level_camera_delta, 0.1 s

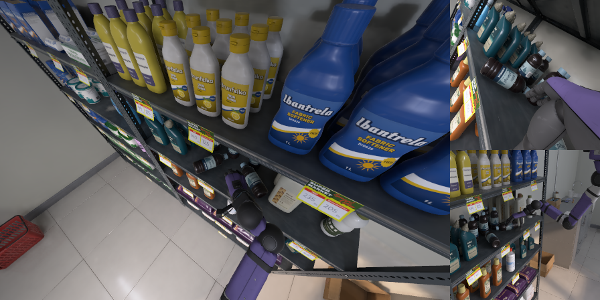R 21 616 294, -7 95 31, -19 -32 93, 93, tips 15 -10 122, 21 103 119, 4 105 123, -13 105 119, -28 102 98. Base. Head 33 51. Camera 1864, 0 78 63, 100 0 0

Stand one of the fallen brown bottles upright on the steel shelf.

R475487546496491503500
